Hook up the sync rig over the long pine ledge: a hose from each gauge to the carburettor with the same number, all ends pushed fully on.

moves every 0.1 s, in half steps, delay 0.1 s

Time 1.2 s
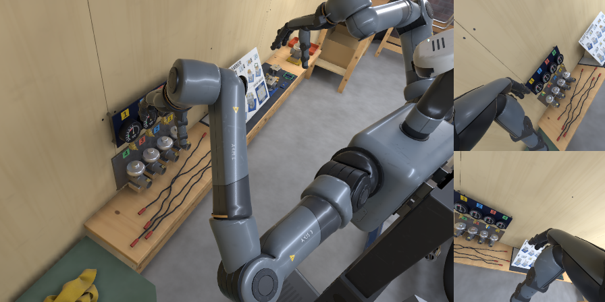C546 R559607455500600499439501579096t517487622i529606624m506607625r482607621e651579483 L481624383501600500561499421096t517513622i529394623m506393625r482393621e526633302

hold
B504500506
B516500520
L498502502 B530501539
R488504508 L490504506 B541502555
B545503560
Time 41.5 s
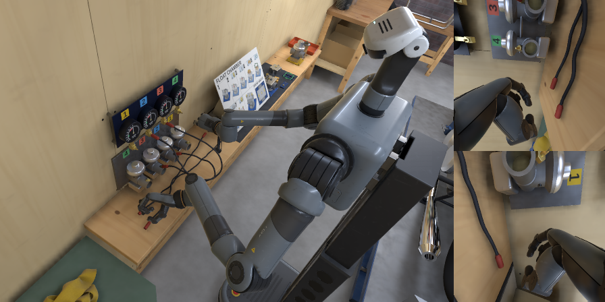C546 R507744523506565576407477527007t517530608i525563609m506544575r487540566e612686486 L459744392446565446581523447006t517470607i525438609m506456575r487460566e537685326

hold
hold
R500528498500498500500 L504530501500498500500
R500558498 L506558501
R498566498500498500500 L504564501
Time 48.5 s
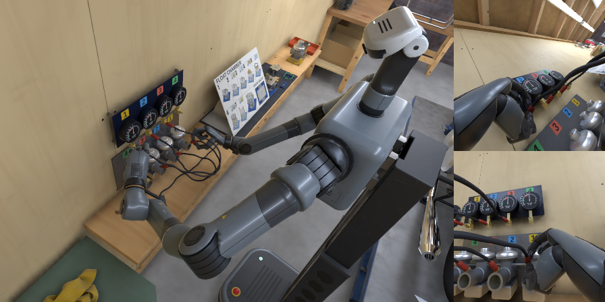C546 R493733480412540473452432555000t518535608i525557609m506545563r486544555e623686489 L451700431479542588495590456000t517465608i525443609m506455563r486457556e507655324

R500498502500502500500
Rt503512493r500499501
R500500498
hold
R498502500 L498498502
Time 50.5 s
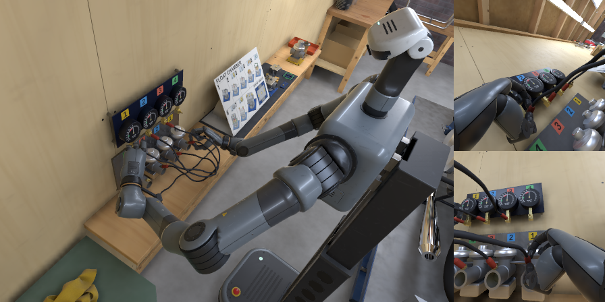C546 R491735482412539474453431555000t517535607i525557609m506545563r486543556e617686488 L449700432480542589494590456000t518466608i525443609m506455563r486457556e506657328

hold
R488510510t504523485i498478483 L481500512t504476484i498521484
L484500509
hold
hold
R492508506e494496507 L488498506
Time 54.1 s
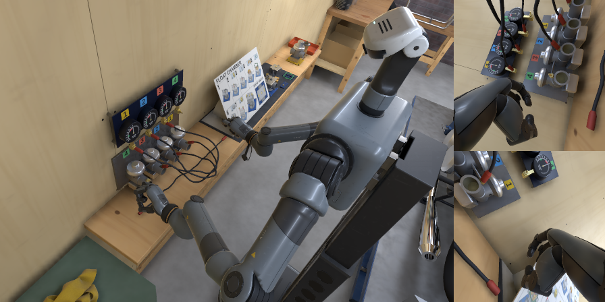C546 R533739517476563574432435533007t517530607i525563609m506544575r487540567e647690483 L452732402417556506531555422007t517470608i525438609m506457575r487460567e531669310

R496512520504536454500 L497542514474468488500e480530543
R490512516498538456500 L496536518475468484500
R487512511491540457500 L495530521475468482500
R483514502486538460500 L497526524478468481500
R480512498484536463500 L499520524479470483500
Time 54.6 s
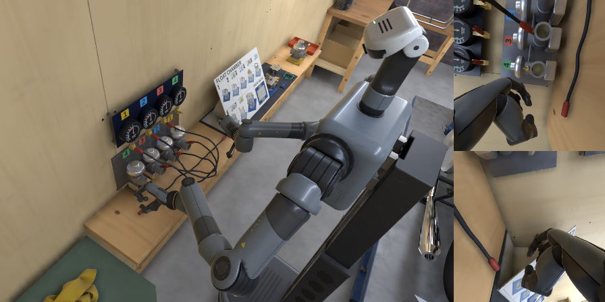C546 R533743521528565570428466560007t517530607i525563609m506544575r487540567e625694477 L451742405430564469560531426007t517470608i525438609m506457575r487460567e526678325

R485506495489522477500 L500510516486482489500
R495500497495508493500
hold
hold
hold
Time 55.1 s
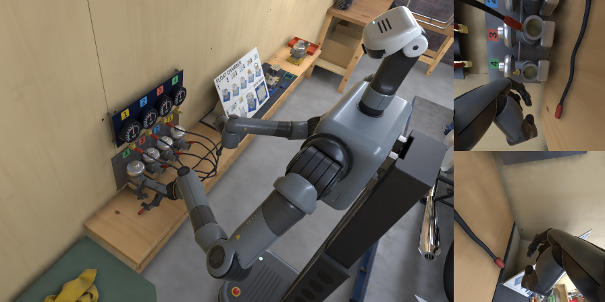C546 R531744520542565563431477569007t517530607i525563609m506544575r487540567e616693475 L452743407436565460567523430007t517470608i525438609m506457575r487460567e524680330

hold
R498502502 L496502501
R498502502 L496502501
hold
hold
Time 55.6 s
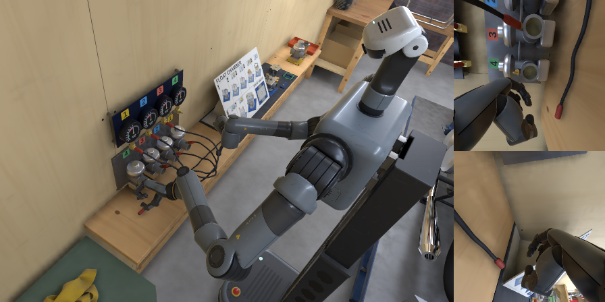C546 R531744520542565563431477569007t517530607i525563609m506544575r487540567e616693475 L451744407436565460567523430007t517470608i525438609m506457575r487460567e524680330

R504530499500496500500 L502530500500504500500
R506560499500492500500 L502560500500506500500
R504566499 L502566500
R502556498 L500556500
R500542500 L500542500
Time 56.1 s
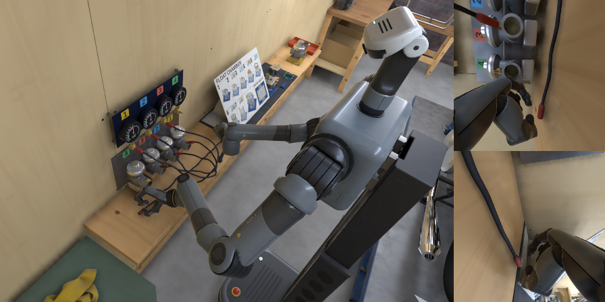C546 R532757520540565565429477567007t517530607i525563609m506544575r487540567e615693473 L451756407435565461566523428007t517470608i525438609m506457575r487460567e526684335

R500528500 L502528500
L500514500
R500506498
R500508500t501499501i500499500
Rt501501501i500497500 Lt502498500i500502500
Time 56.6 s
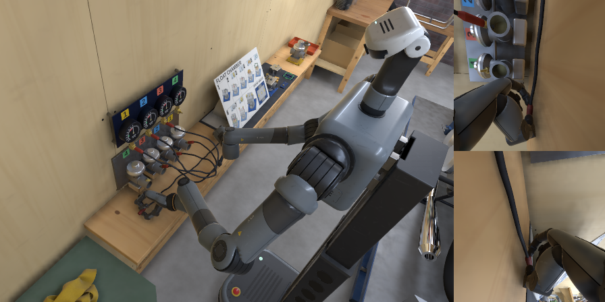C546 R532760520539565565429476566006t516531607i525563609m506544575r487540567e613693472 L451759407434565462565524428006t516470607i525437609m506457575r487460567e526685337

Rt501504501i499495500 Lt502496500i500504500
hold
Ri499494499 Li500505500
Rt501503500i500494500 Lt500498500i499505500
Lt500502500i500501500
R505508497t500498499i499496499 Lt501493496i499508495m500500499r500500498
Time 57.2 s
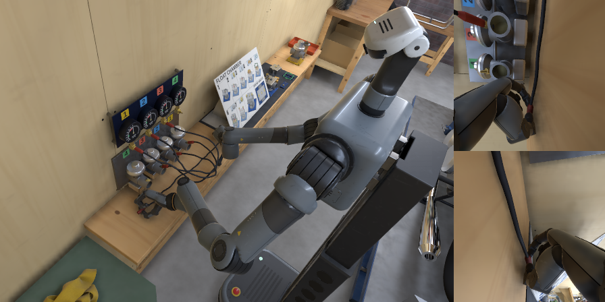C546 R531759520539565565429476566001t517535608i525560610m506544575r487540567e613693472 L451759408434565462565524428002t517467607i525440609m506457575r487460567e526685337

Rt501507495i499491494m500500499r500500499 Lt503483491i499516489m500500497r500500497
Rt503516490i499482488m500500497r500500497 L503506497t504476487i498522485
Rt504523486i498478484 Li498520487m500500497r500500497
Ri498479485m500500497r500500497 Lt506478487i498521487m500500497r500500497
Ri498478484m500500497r500500497 Lm500500497r500500497
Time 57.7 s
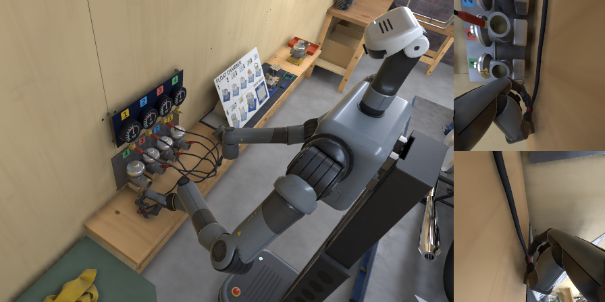C546 R532760520539565565429476566000t516536606i525558609m506544572r487540564e613693472 L451759408434565462565524428000t515464607i525442608m506457571r487460562e526685337

Rm500500497r500500497 Lt507478486i498521485m500500497r500500497
Rm500500497r500500497 Lm500500497r500500497
Rm500500497r500500497
R504504501 L501504496m500500497r500499498
R502486498t508521488i498477483m500500497r500501498 L502486498
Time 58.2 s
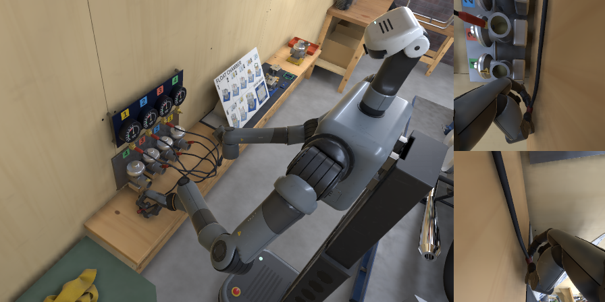C546 R532759520539565565429476566000t514537606i525559609m506544567r487540559e613693472 L451759408434565462565524428000t515464607i525442608m506457567r487460559e526685337

R503466495500496500500e526502514 L507464497502502500500
R513450480506482510500t508520489i499478484m500500497r500501498 L524450483519510508500t507479486i498520486m500499498r500499499
R529448463512468519500t507516492i499482487m500501498r500501498 L544450467537518517500t507483490i499516490
R529448453512460527500t507518490i498480485 L552452462547524517500t507481488i499518488r500499499
R520450457511458531500t507521487i498478482r500501499 L543454471548524513500t507479486i498520486r500499499
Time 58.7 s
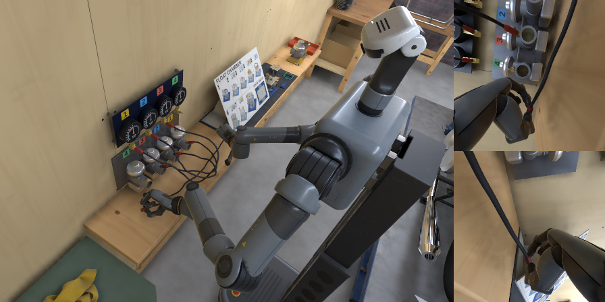C546 R535747514516565575421463549000t515536607i525558610m506545564r487542556e632694476 L459748403426565485554545429000t515464607i525442609m506456563r487458557e533679320

R506454464509458533500t507522486 L533462481547524509500t507477485i498521485
R495458468507458534500t507524486i498476481 L525470489548524505500t507475484i498523484
R486458470504458536500 L520472494548522498500
R482458471500458537500 L517472498546522496500
R476458470496456536500 L515476499546522494500
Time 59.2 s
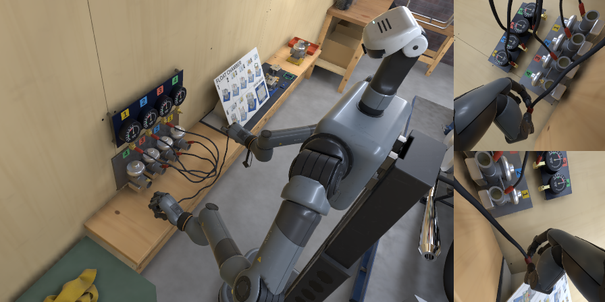C546 R531735505466558574425435516000t515537607i525558610m506545563r486543556e650688484 L465739402426561529540574446000t513464608i525443610m506456563r486457556e540673309

R470458471492456535500 L511480507545522492500
R461458475491456533500 L505482513544522487500
R452458477489454530500e489476539 L499484520543522483500t510478485i498521483
R442456477486452526500t509523485i498475479 L496486526542522479500t510480487i498520485m500499500
R436452475485450521500 L495488532540522476500t510484490i499516489m500499499r500499499
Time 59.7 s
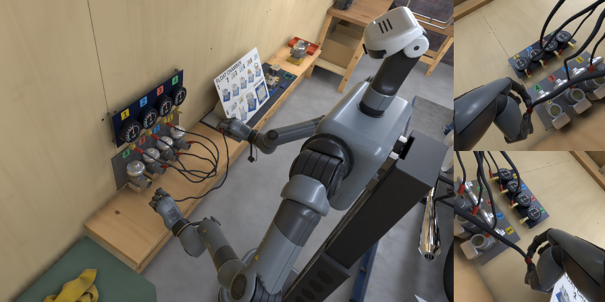C546 R518723496424548545445417496000t514537607i525558610m506545563r486543556e649682493 L467733407443550565543586471000t513464607i525443610m506455563r486457556e535671310

R428450473486450517500 L491490539539524472500t509488493i499512492
R418448471487448511500 L488492544536526467500
R410446471490446506500 L483496549531528464500
R405444476493446503500 L480498551525528461500
R409442484494448501500 L476500544518528457500
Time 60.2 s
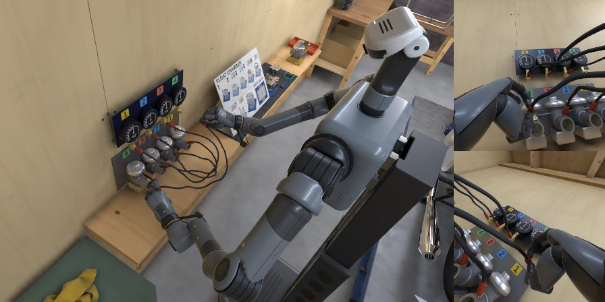C546 R498710488410543503457411483000t515537608i525558610m506545563r486543556e635676502 L465731419472539588561578485000t517465608i525443609m506455562r486456555e527673317

R422446491494452501500 L472502533509528459500t505484491i499514491m500500501r500501501
R454464496496470501500 L482500516503518476500t505486492i499513492
Rt509522486i499476480 L495500505t506483490i499515490
R504498499t508518489i499480484m500500499
Rt507515492i499483487r500501499 L504496499500500500500t505487493i499511493
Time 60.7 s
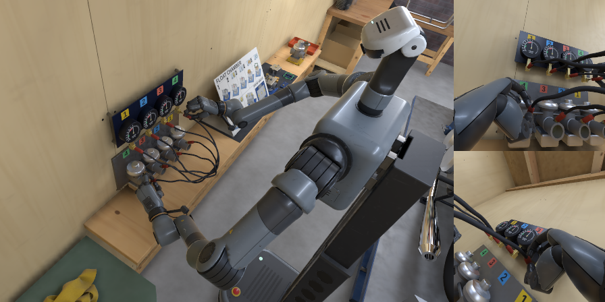C546 R484701485412542477464410475000t516536608i525558610m506545563r486543556e613662510 L461732425495537593574563479000t516465608i525443609m506455563r486457556e519671324

Rt506511494i499486490 L502498500
R498500502t504512494
R496500499r500500501
hold
hold
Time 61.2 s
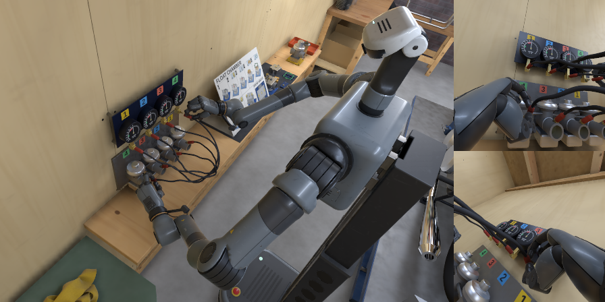C546 R484701485412542477464410475000t518535608i525557610m506545563r486544556e613663510 L461732425495537593574563479000t517465608i525443609m506455563r486457556e519671324

R498498502501502504500 L498500498501498504500
R493496505505504507500 L494502499503496507500
R493498505 L494504501501498504500
hold
hold
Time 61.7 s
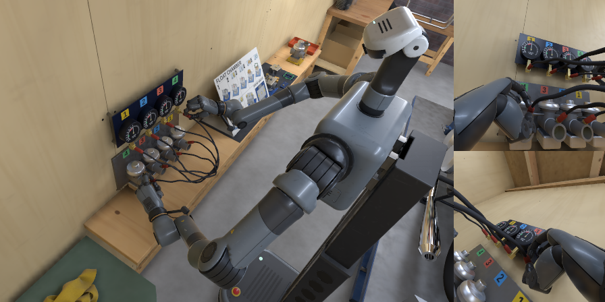C546 R483700486410539480466410474000t518535608i525557610m506545563r486544556e613664509 L460732425493536593573566480000t517465608i525443609m506455563r486457556e519672325

hold
hold
hold
R500498500e497494503 L500500498
R500498498 L500498498
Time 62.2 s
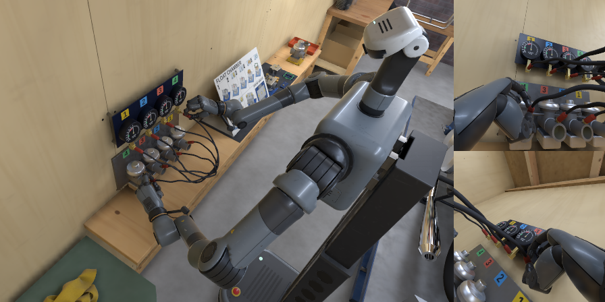C546 R483700486410539479466410474000t518535608i525557610m506545563r486544556e612663509 L461732425493536593573566480000t517465608i525443609m506455563r486457556e519672325

hold
hold
L502500500
hold
R498500502 L500502502
R497502505 L495504503
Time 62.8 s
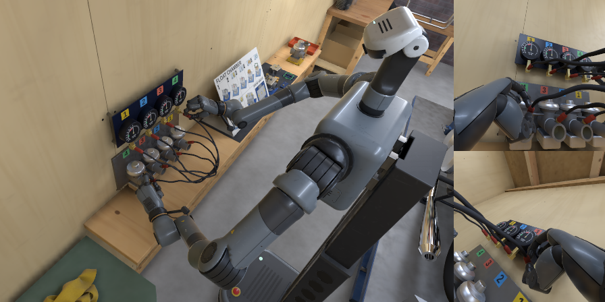C546 R483700486410539480466410474000t518535608i525557610m506545563r486544556e612663509 L461732425493536593573566480000t517465608i525443609m506455563r486457556e519672325

R492502508 L493506505
R490500508 L492506506
R490498506 L492506506
R495498503
Rt503515492i499485490m500500501 Lt505484491i499513492
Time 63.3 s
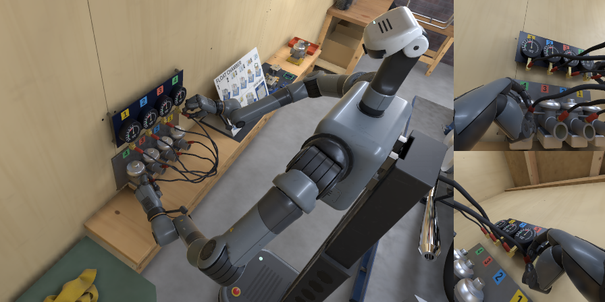C546 R482700487410539479466410474000t518535608i525557609m506545563r486544556e610663509 L459733426493536593572566480000t517465608i525443609m506455563r486457556e518673327

Rt503518490i499483488
Rt504520489i499481486
R495498503t504523486i498478483 L497504503t505481488i499517489
R490498506t505525484i498477481 L492508506t506478486i499519487
R484498507 L488510508500500500500t506476484i499521485
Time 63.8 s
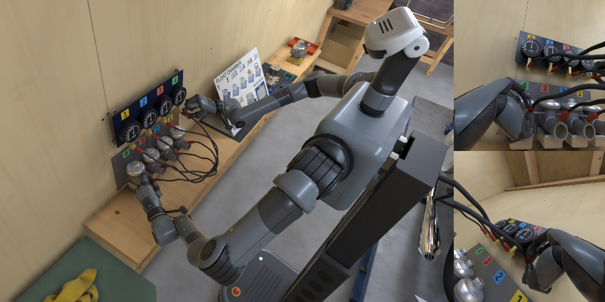C546 R482700487410539479466410474000t518535608i525557609m506545563r486544556e610663509 L459733426493536593572566480000t517465608i525443609m506455563r486457556e518674328

R481498510 L486514509t506474482i498522483
R479498512 L483516511
R477498513 L481518512
R475498513 L481518512
Rt504526483i498477482 Lt505475484
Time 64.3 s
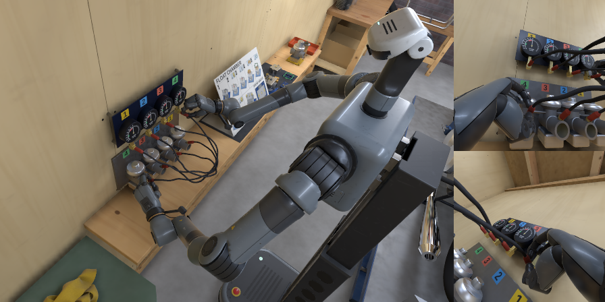C546 R481700488410539479466410474000t518535608i525557609m506545563r486544556e607663508 L458734427493535593572567481000t517465608i525443609m506455563r486457556e518675331

R481498510
hold
hold
hold
R488498506 L490508508e493496503
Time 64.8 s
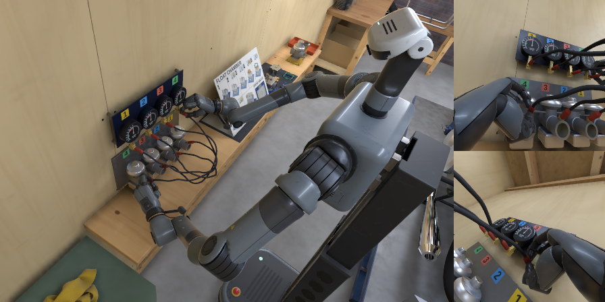C546 R480700488410539479466410474000t517535608i525557609m506545563r486544556e607663507 L458734427493535593572567481000t517465608i525443609m506455563r486457556e518675331

R495498505 L495504505
R497498503 L497502503
R500498502t503520488i498482487 L500500502t504480489i499518488
Rt501507497i499493497 Lt501493497i499507497
R500498502500500502500t500499500i500501500 Lt500501500i500499500
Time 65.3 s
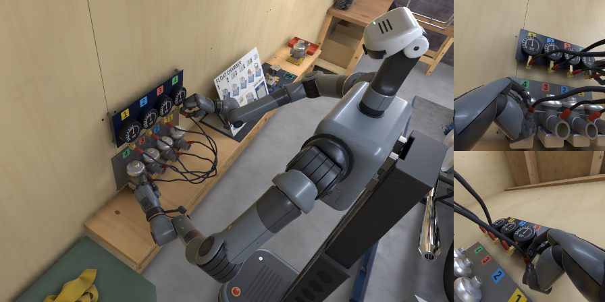C546 R480700488410539480466410474000t517535608i525557609m506545563r486544556e608663508 L458734427493536593573566480000t517465608i525443609m506455563r486457556e517674329

Rt500498500 Lt500502500
Rt500498500i500503500 L500500502t500502500i500497500
Rt500498500i500503500 Lt500503500i500497500
R500502498t500496500i500505500m500500502r500499502 Lt501504500i501495500m500501502r500501502
Rt500496499m500499506r500498505 Lt501504500m500501506r500501505
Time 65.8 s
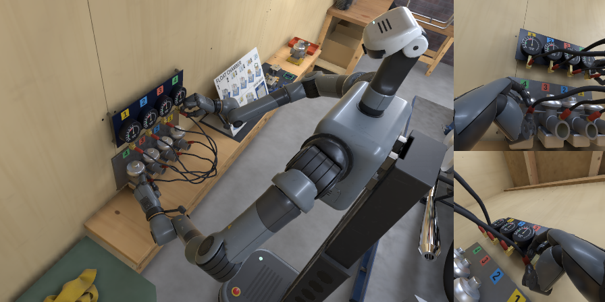C546 R480700489410539480467409474005t517531608i525560610m506545564r486543557e608663508 L458734427493536593572566480005t516469608i525439609m506455564r486458557e517674329

Rt500498499m500498507r500497506 Lt501502500m500502507r500502506
Rm500499507r500498507 Lt500500499m500501507r500502506
R504500501t500501500i500500499m500500505r500499505 L501498496m500500505r500501505
R518492504m500501504r500500504 L502494482t500499500m500500504r500500504
R536484506r500500503 L504488462
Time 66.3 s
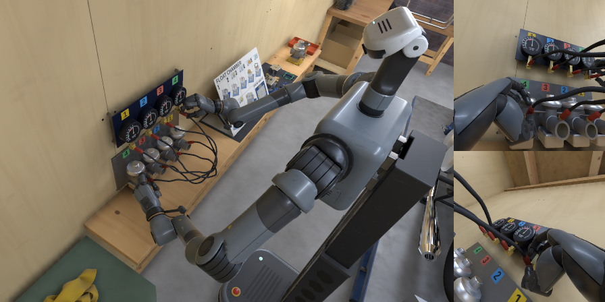C546 R481700489410539480467409474007t517530608i525562609m506543573r487540565e610663509 L458734425493536593573566480007t517470607i525437609m506456573r487460565e517673328

R557480509e558480525 L511480443
R571478512e568474528 L516478430
R583480513e576472525 L522480421
R590484512 L527486416
R590492510 L533492417
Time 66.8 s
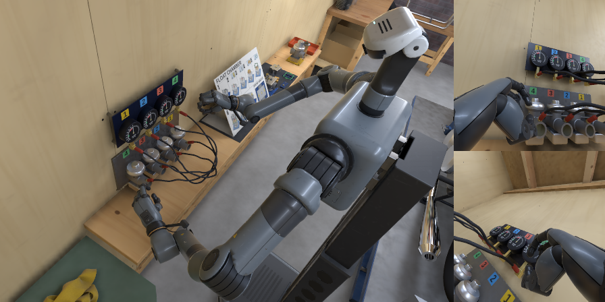C546 R501695492410539480467409474007t517530608i525563609m506544575r487540567e629656515 L463729406492536593573566480007t517470608i525437609m506457574r487460566e520663314

R590498508 L539496417
R591504506 L545502420
R583506504 L545506426
R551506503 L530504458
R516504502 L509502486
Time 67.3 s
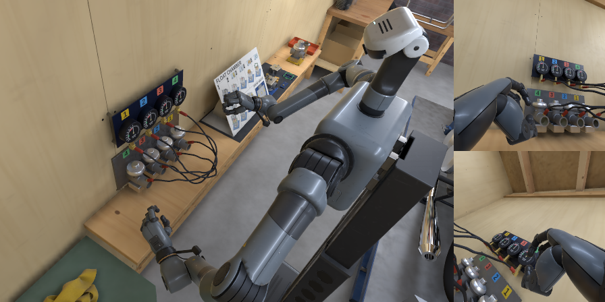C546 R523695493410539480467409474007t517530608i525563609m506544575r487540567e646650516 L474729387492536593572566480007t517470608i525437609m506457574r487460566e526656305

hold
R496502501
hold
hold
R504498499
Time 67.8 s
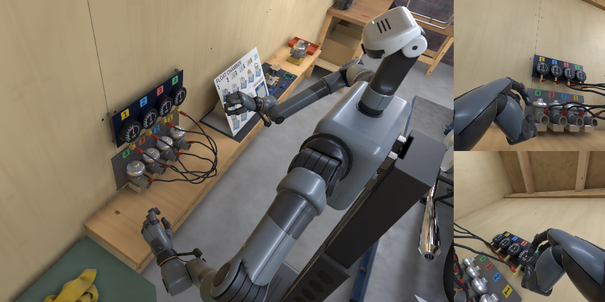C546 R522695493410539480467409474007t517530608i525563609m506544575r487540567e646650516 L473729387493536593572566480007t517470608i525437609m506457574r487460566e526656305

hold
L500500500
hold
R502500500
hold
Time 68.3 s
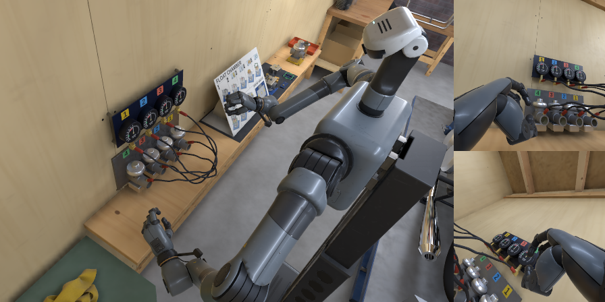C546 R523695493410539480467409474007t517530608i525563609m506544575r487540567e646650516 L473729387493536593572566480007t517470608i525437609m506457574r487460566e526656305

hold
hold
hold
L500500500
hold
hold
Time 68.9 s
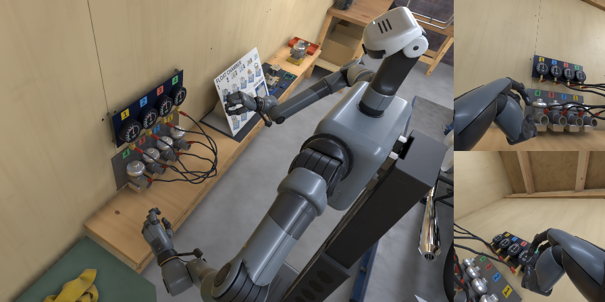C546 R523695493410539480467409474007t517530608i525563609m506544575r487540567e646650516 L473729387493536593572566480007t517470608i525437609m506457574r487460566e526656305

hold
hold
hold
hold
hold
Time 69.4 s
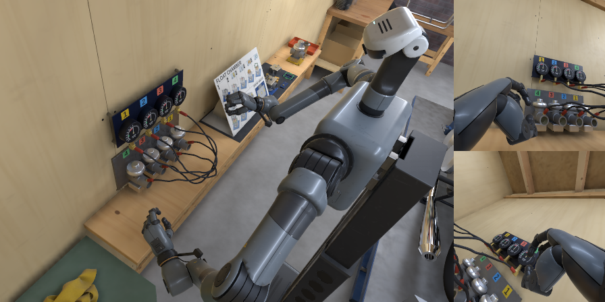C546 R523695493410539480467409474007t517530608i525563609m506544575r487540567e646650516 L474729387493536593572566480007t517470608i525437609m506457574r487460566e526656305

hold
hold
hold
hold
hold
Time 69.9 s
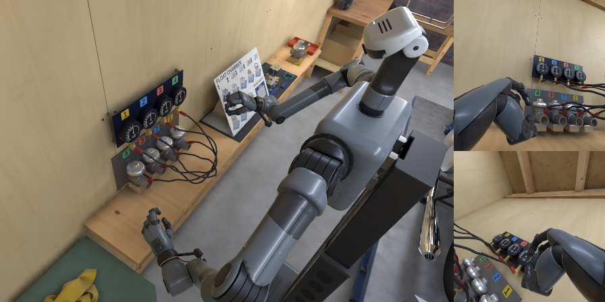C546 R523695493410539480467409474007t517530608i525563609m506544575r487540567e646650516 L474729387493536593572566480007t517470608i525437609m506457574r487460566e526656305

done
